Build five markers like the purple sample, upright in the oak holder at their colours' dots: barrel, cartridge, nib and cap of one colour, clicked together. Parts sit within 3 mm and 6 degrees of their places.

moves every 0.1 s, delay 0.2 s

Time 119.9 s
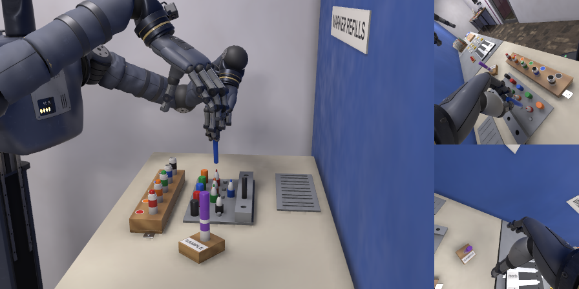C518 R487548455500600500592500461096t515488623i521606624m504606625r487607622l472604602e408533417 L490587547501600501541499591006t515465624i524443626m506443625r490459560l479460555e468580625

L457493488t501494498i500504499
L465497490
L473500493
L483503496
L491505498
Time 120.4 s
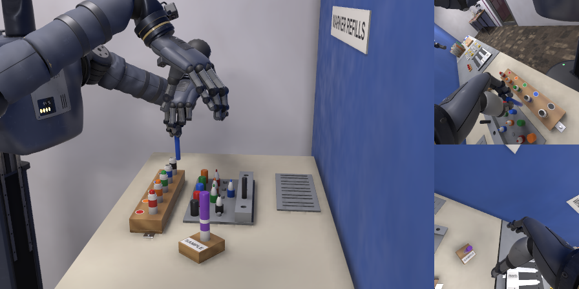C518 R486548455500600500592500461096t515488623i521606624m504606625r487607622l472604602e408533417 L467584541501600501541499591005t515464624i524443626m506444625r490458559l478460554e468581624

L496504499
L499501499
hold
hold
L500501500
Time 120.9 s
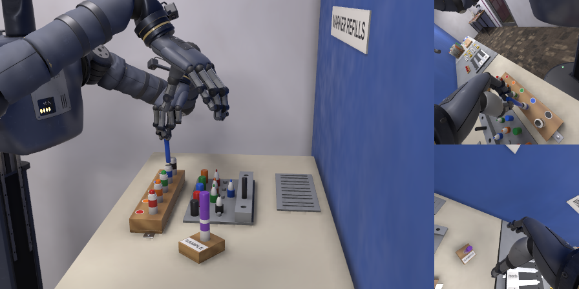C518 R487548455500600500592500461096t515488623i521606624m504606625r487607622l472604602e408533417 L464585541500600501541499591005t515464624i524443626m506444625r490458559l478460554e467582624

L499503500
L499505500
L500505500
L500505500
L500505500
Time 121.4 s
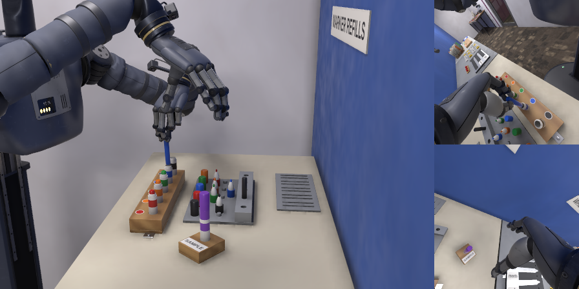C518 R487548455500600500592500461096t515488623i521606624m504606625r487607622l472604602e408533417 L463587540500600501541499591005t515464624i524443626m506444625r490458559l478460554e467583625

hold
L500501500
hold
hold
L500505500499500500500
L500512501499500501500
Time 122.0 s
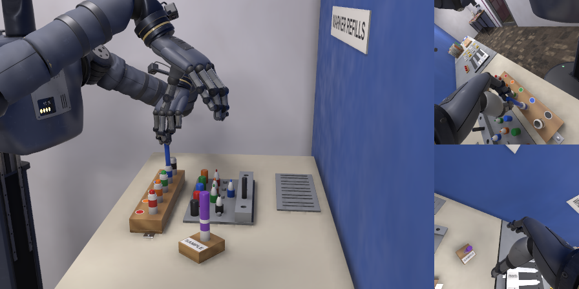C518 R487548455500600500592500461096t515488623i521606624m504606625r487607622l472604602e408533417 L464588540500600501541499591005t515464624i524443626m506444625r490458559l478460554e466583625

L501521502499500502500
L501528502498500502500
L501528502
L501524502498500501500t501496499i499503499m500502499
L501516501t500499500i500501500m500501500
